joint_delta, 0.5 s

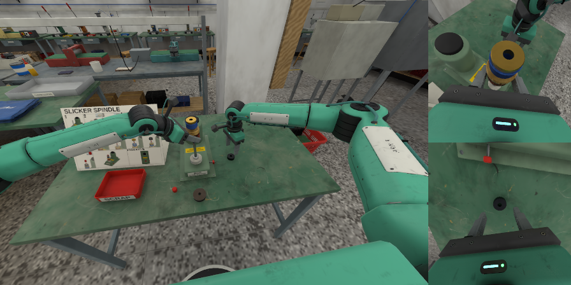R joints 90 35 -102 89 -90 79 -54, 642 -183 77, -1 -1 -100, 95 31 -1, 63. L joints 83 38 -83 111 -105 47 14, 604 0 214, 35 -66 -67, -88 -47 0, 53. Torso joints 630. Base. Head -9 43. Camera 138 -13 606, 72 -11 -68, -15 -99 0

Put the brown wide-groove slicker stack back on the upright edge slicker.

R500500500501500500500500 L474501491498472483500490 B500500500
